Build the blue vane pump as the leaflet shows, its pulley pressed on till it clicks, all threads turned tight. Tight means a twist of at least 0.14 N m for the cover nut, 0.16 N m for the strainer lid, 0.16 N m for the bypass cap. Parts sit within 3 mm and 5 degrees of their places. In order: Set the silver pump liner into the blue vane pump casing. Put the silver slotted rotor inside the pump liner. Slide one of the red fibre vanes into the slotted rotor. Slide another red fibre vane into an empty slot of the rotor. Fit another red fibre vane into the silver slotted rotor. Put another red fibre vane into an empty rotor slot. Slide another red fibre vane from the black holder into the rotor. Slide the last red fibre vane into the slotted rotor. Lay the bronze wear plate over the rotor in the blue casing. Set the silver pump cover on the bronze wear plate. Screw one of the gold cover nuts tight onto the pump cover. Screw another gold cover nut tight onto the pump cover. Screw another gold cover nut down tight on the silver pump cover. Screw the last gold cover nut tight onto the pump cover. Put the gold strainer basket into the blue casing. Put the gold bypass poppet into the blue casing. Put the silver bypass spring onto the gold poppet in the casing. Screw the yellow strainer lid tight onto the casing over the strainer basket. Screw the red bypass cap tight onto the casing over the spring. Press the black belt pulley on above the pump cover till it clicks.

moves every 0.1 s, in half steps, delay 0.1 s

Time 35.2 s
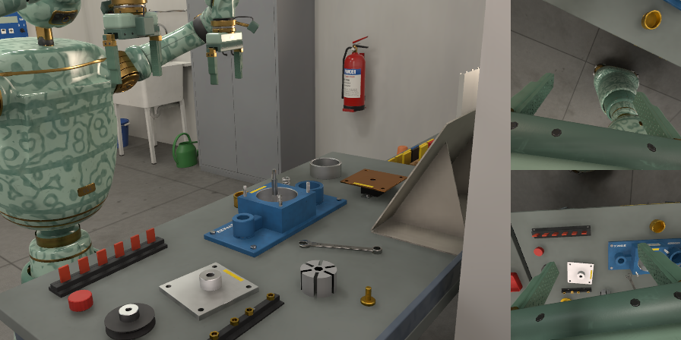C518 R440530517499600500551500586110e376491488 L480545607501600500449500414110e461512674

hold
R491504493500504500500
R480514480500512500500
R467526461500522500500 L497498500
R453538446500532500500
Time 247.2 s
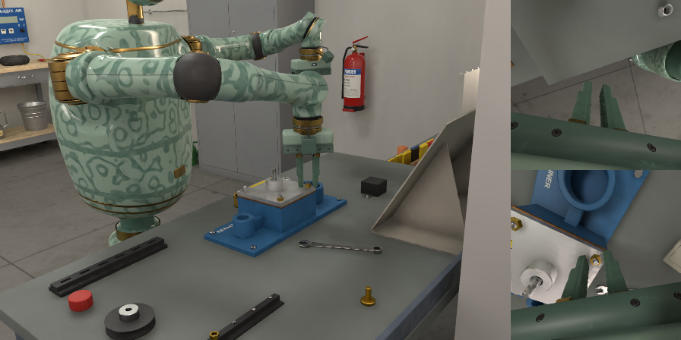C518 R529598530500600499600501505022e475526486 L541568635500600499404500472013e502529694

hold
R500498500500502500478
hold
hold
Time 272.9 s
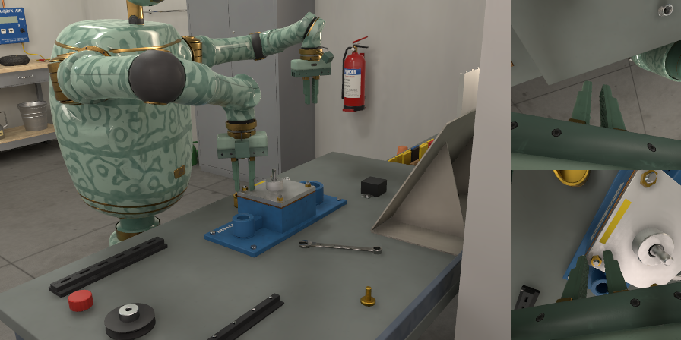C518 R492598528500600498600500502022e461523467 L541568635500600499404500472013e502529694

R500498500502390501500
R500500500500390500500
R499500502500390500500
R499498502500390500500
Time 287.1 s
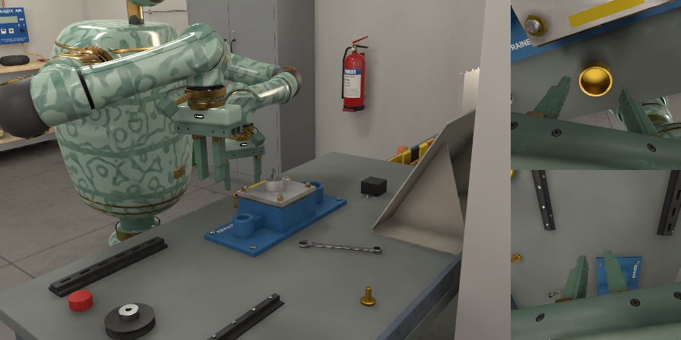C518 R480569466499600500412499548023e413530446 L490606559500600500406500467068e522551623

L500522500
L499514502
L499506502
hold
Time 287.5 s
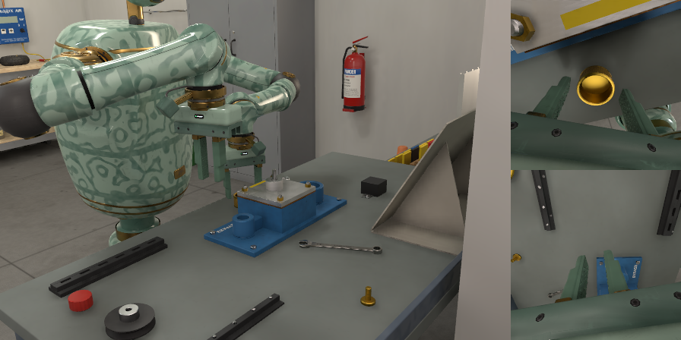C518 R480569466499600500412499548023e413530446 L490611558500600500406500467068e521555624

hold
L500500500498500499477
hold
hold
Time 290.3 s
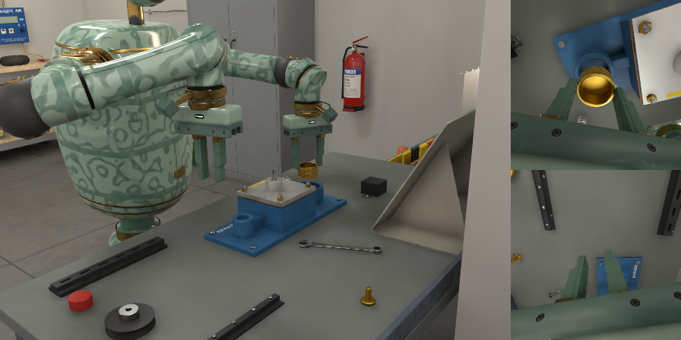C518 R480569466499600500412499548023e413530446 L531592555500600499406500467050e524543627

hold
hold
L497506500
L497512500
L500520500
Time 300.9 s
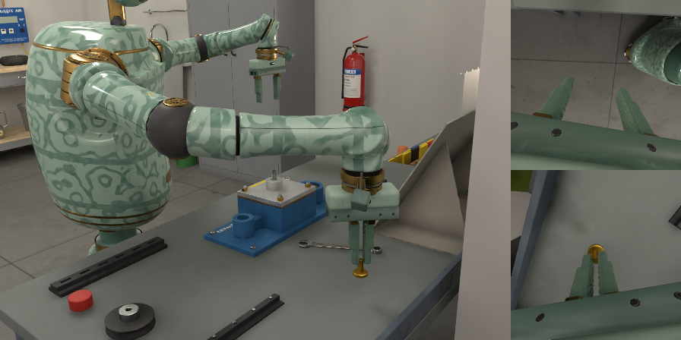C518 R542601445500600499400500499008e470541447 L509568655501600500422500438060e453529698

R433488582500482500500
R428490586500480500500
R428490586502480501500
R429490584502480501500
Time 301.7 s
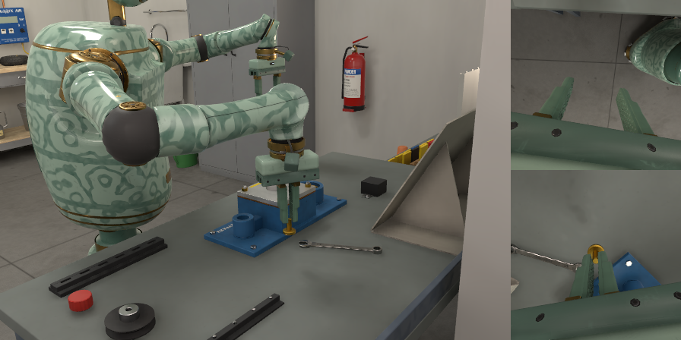C518 R512596481500600498404500471008e456540437 L509568655501600500422500438060e453529698

R430492587503480502500
R431492586502480501500
R433494582502482501500
R446496567502484501500
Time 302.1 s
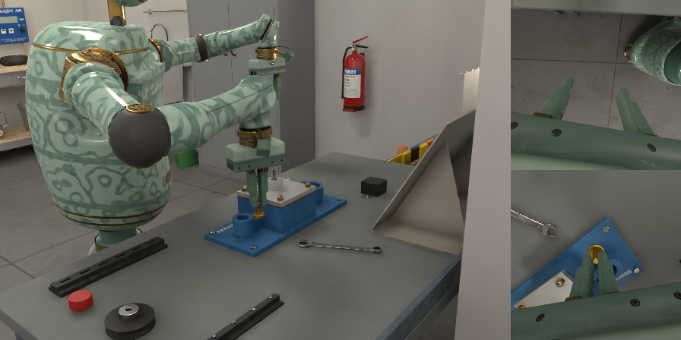C518 R498594498501600499410500457008e458541438 L509568655501600500422500438060e453529698

R462496546502488501500
R480498525
hold
hold
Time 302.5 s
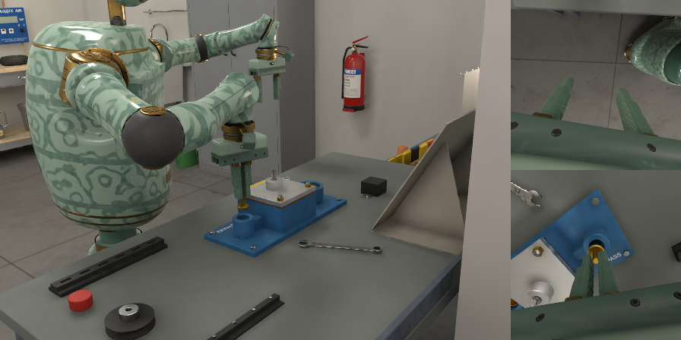C518 R491594507500600499413500451008e462542441 L509568655501600500422500438060e453529698

hold
R499506502
R499514502
R499520502
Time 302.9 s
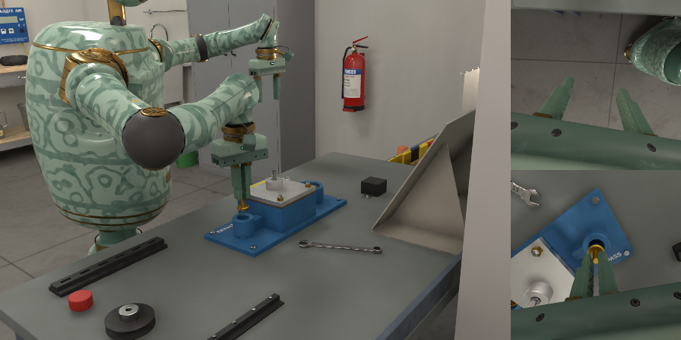C518 R491595507500600499413500451008e462543441 L509568655501600500422500438060e453529698

R500524500
R498528499
R498528499
R498526499
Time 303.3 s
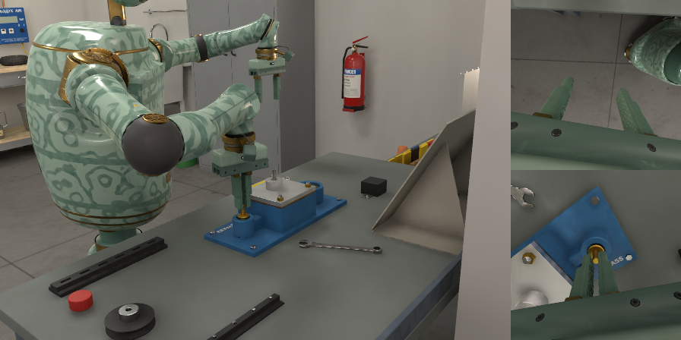C518 R491600507500600499413500451008e461545442 L509568655501600500422500438060e453529698

R500524500
R500518500
R499510502
hold
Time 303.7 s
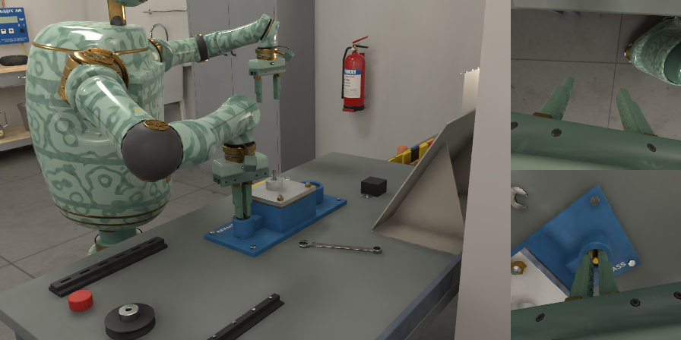C518 R491605507500600499413499451008e461548442 L509568655501600500422500438060e453529698

R500500500
hold
hold
R498498499500500500510 L501500516
L500500536
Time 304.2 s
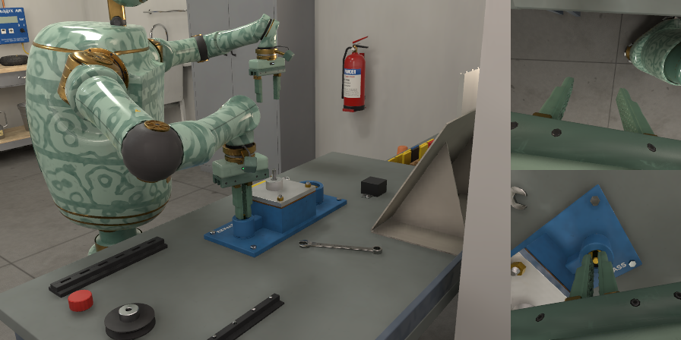C518 R491605507500600499413500451014e461548442 L509568655501600500422500438060e453529698

R499490502 L500498561
R499480502500500500522 L500498581
R503460510 L502498585
R506444522 L503498578
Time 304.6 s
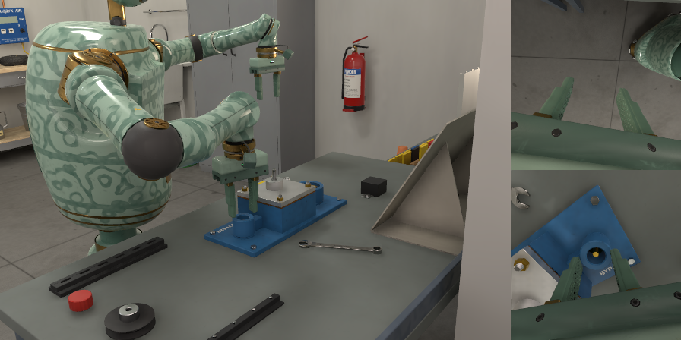C518 R491603507500600499413500451040e461547442 L510568669501600500422500438060e447529700

R516436545 L501500557
R523434568 L500500536
R526436581 L501498518
R528442585
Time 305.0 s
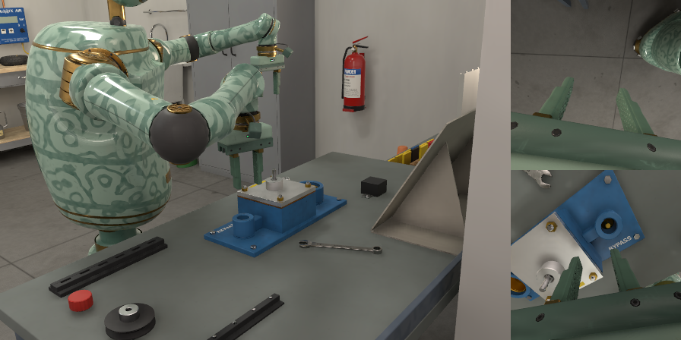C518 R494591516500600499413500451040e471543449 L510568679501600500422500438060e443529702

R528466591
R530494595
R532520596 L498500499
R532532596
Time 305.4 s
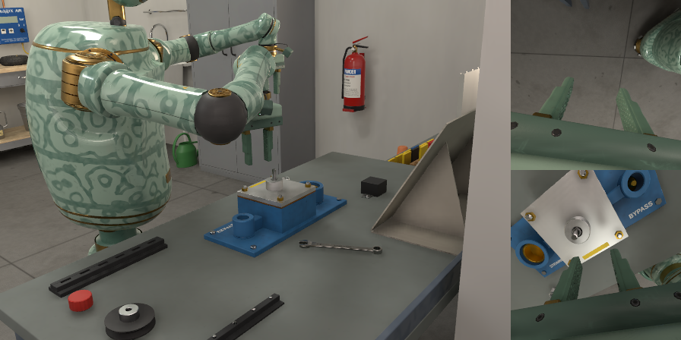C518 R501584537500600499413499451040e486540466 L510568680501600500422500438060e442529702

R532538596
R531540597
R532542596
R532542596
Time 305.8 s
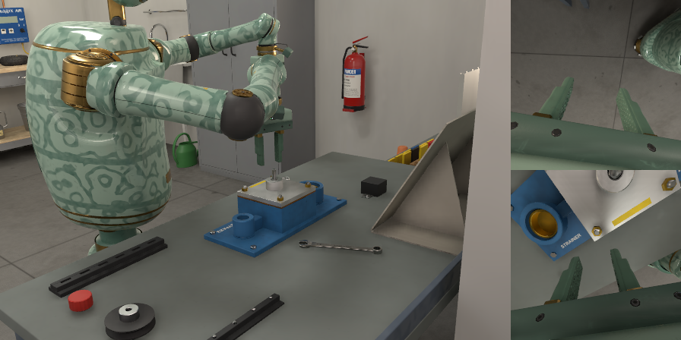C518 R508592558500600498413499451040e493544486 L510568680501600500422501438060e442529702

R532542596
R532542596
R530540592e498500597
R527536582
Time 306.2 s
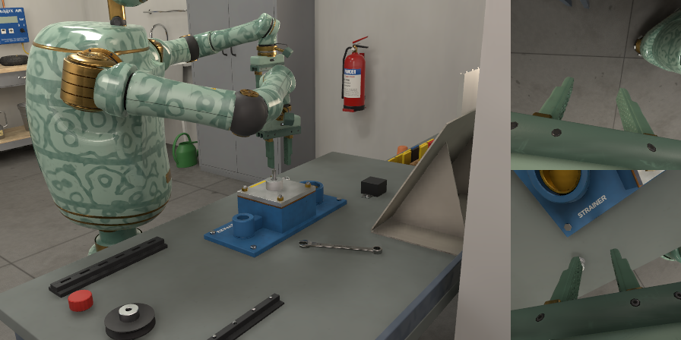C518 R515600578499600498413499451040e495548507 L510568680501600500422501438060e442529702

R523526561501500498500
R513518538
R506510518
hold
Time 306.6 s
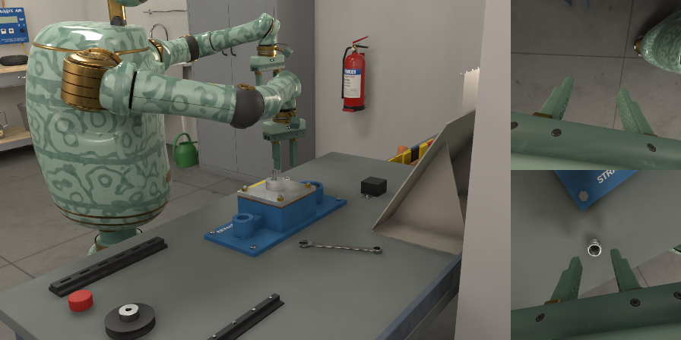C518 R519605590500600498413499451040e493547523 L510568680501600500422500438060e442529702

hold
R501500498
hold
R500502500
R498516499
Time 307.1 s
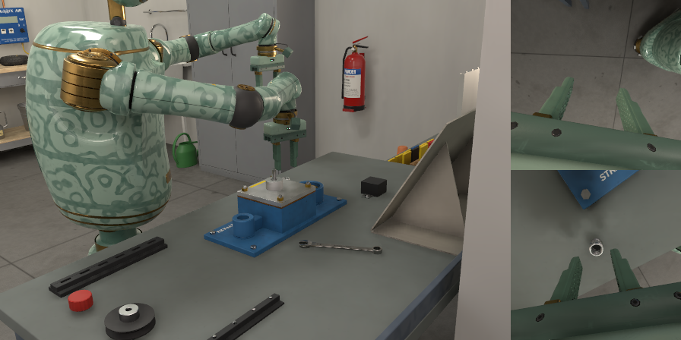C518 R519605590500600499413500451040e493548524 L510568680501600500422500438060e442529702

R497530500
R498536499
R498532499
R500522500
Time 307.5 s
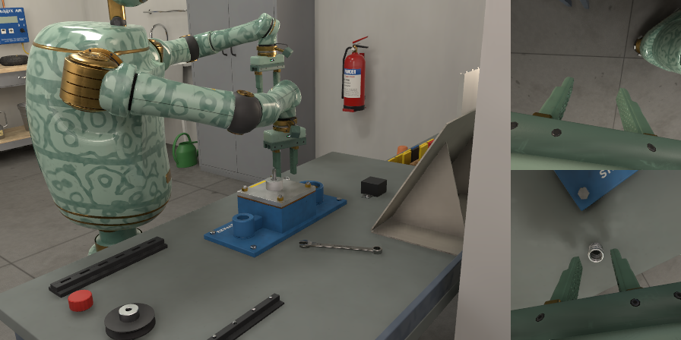C518 R519612590500600499413499451040e492551524 L510568680501600500422500438060e442529702

R499514502
hold
R498502499
R498500499500500500477
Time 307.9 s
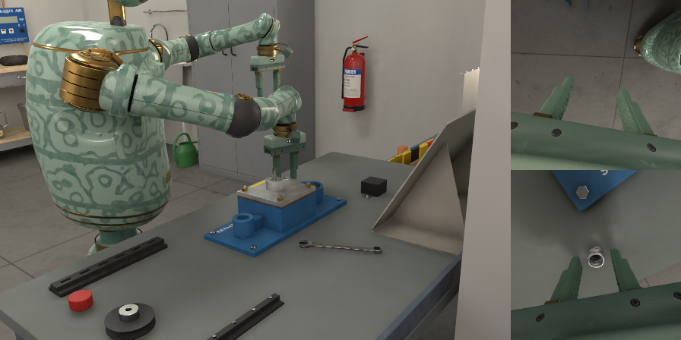C518 R519614590500600499413499451040e491553525 L510568680501600500422500438060e442529702

hold
R500498500
hold
R500498500500500500492
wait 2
R498484499
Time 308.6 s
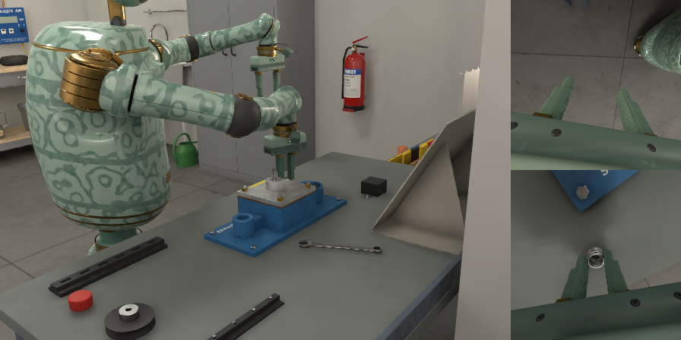C518 R519614590500600499413499451022e491553525 L510568680501600500422500438060e442529702

R498468499
R498450493
R494438485
R488436463
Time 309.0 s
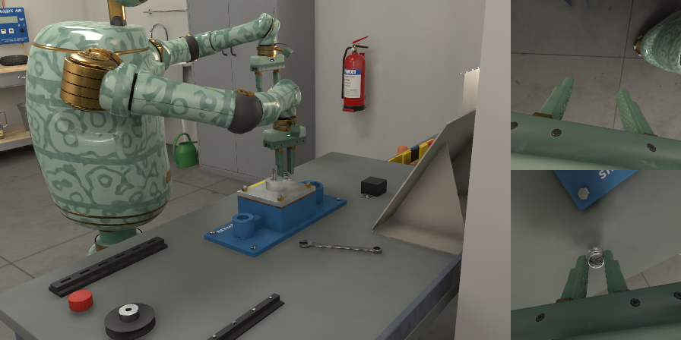C518 R519610590500600499413499451022e493549523 L510568680501600500422500438060e442529702

R480446441
R473454421
R469456410
R468458404
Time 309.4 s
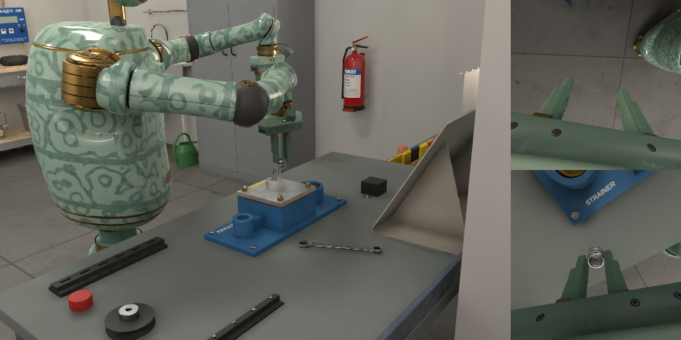C518 R515597579501600499413500451022e496543510 L510568680501600500422500438060e442529702

R467460406
R468462404
R468466404
R467472403
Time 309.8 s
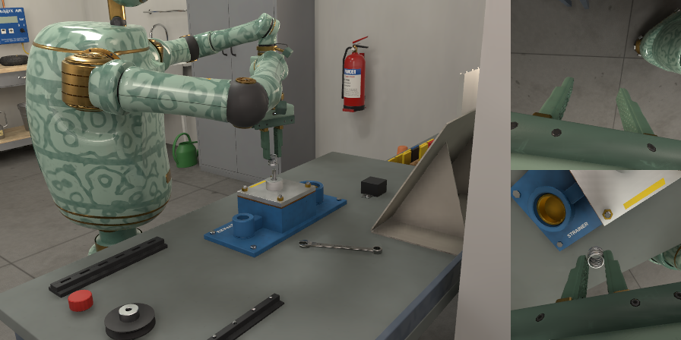C518 R509588559501600499413500451022e495539489 L510568680501600500422500438060e442529702

R466476400
R467484399
R466494400
R466510400
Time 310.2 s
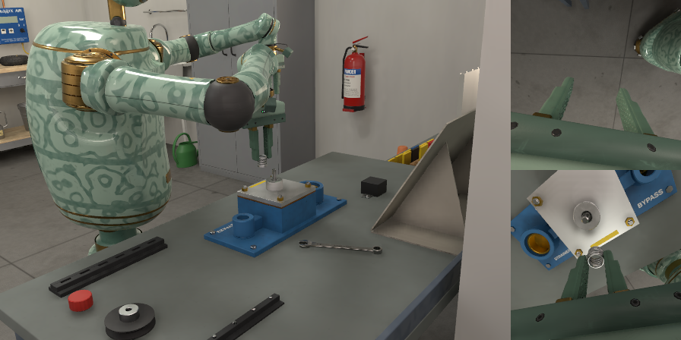C518 R502583539500600499413500451022e488536469 L510568680501600500422500438060e442529702

R467526403
R469538407
R469546413
R474546429
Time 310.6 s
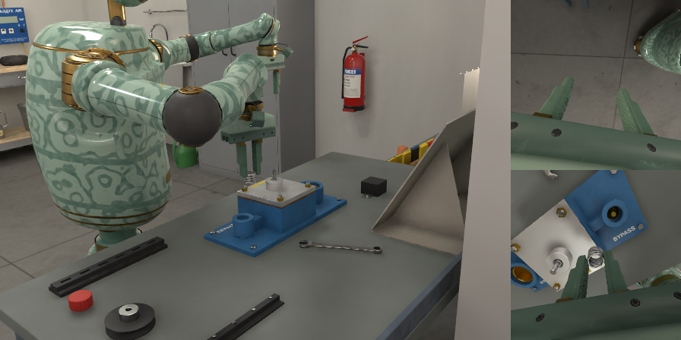C518 R495587518500600499413499451022e474538450 L510568680501600500422500438060e442529702

R482538448
R491520473
R496506492
hold
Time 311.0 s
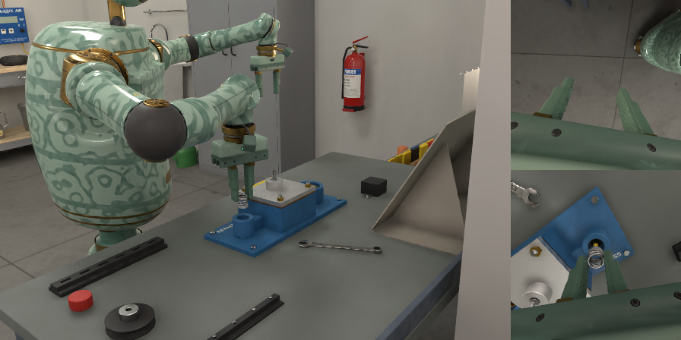C518 R491595507499600499413499451022e463540441 L510568680501600500422500438060e442529702

hold
R500504500
R500510500
R500518500
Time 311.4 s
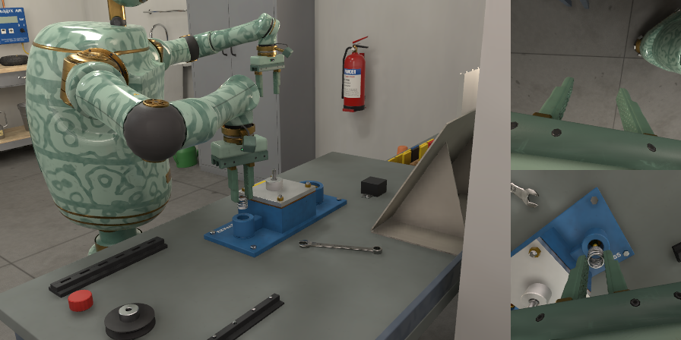C518 R491596507499600499413499451022e463540441 L510568680501600500422500438060e442529702

R500524500
R499526502
R499524502
R500524500
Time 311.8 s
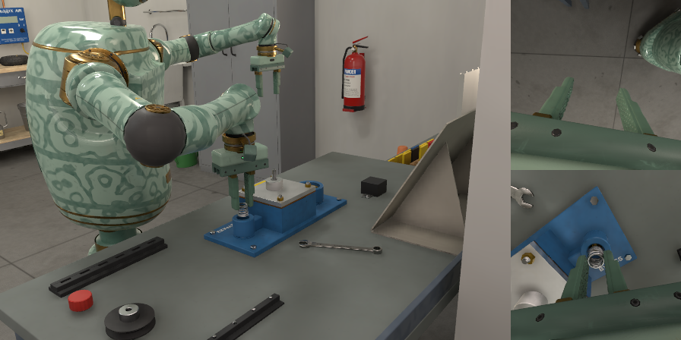C518 R491600507499600499413499451022e463542442 L510568680501600500422500438060e442529702

R498522499
R498516499
R500508500
hold
